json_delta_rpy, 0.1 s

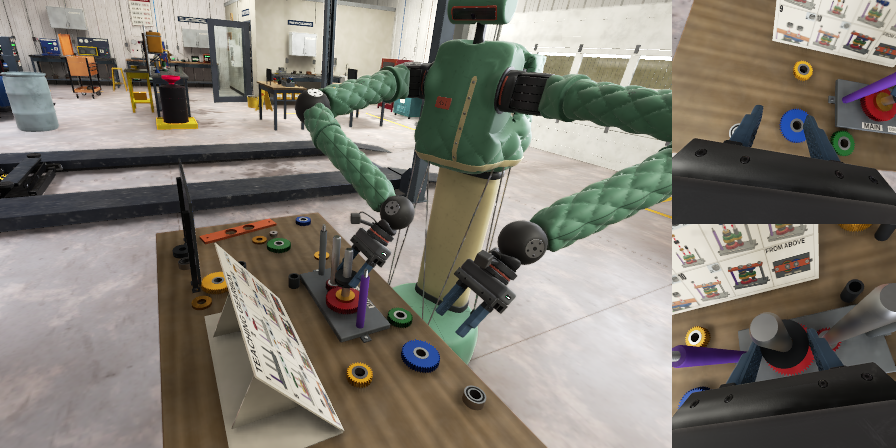R 851 135 868, 57 -23 -79, -37 -93 0, 62. L 862 429 913, 56 -27 -78, -43 -90 0, 57. Base. Camera 1469 635 1395, -67 -60 -43, -69 72 6

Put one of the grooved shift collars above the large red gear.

{"right": {"position": {"x": 0.6, "y": 0.0, "z": -10.3}, "grip": 0.45}}
